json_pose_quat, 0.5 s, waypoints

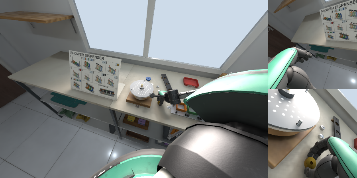R 302 -413 15, 1 0 -100, 79 -61 0, 25, tips 15 26 125, 24 65 125, 5 67 126, -10 43 56, -22 41 51. L 380 196 391, 0 0 -100, -100 0 0, 96, tips 15 12 123, 21 -106 124, 4 -106 125, -13 -107 122, -28 -104 102. Base. Head -32 45. Camera 82 -43 554, 58 -37 -72, -53 -85 2
{"right": {"position": [0.302, -0.413, 0.015], "rotation": [0.000, -0.896, -0.443, -0.003], "gripper": 0.025, "thumb": [0.015, 0.026, 0.125], "index": [0.024, 0.065, 0.125], "middle": [0.005, 0.067, 0.126], "ring": [-0.010, 0.043, 0.056], "little": [-0.022, 0.041, 0.051]}, "left": {"position": [0.380, 0.196, 0.391], "rotation": [0.000, 0.707, -0.707, 0.000], "gripper": 0.096, "thumb": [0.015, 0.012, 0.123], "index": [0.021, -0.106, 0.124], "middle": [0.004, -0.106, 0.125], "ring": [-0.013, -0.107, 0.122], "little": [-0.028, -0.104, 0.102]}, "base": [0.000, 0.000, 0.000], "head": [-0.557, 0.785]}

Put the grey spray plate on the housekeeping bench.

{"right": {"position": [0.302, -0.413, 0.065], "rotation": [0.001, -0.874, -0.485, -0.003], "gripper": 0.043, "thumb": [0.015, 0.017, 0.125], "index": [0.024, 0.075, 0.125], "middle": [0.005, 0.076, 0.126], "ring": [-0.010, 0.042, 0.060], "little": [-0.022, 0.040, 0.054]}, "left": {"rotation": [0.000, 0.707, -0.707, -0.001]}, "base": [-0.001, 0.000, 0.001]}
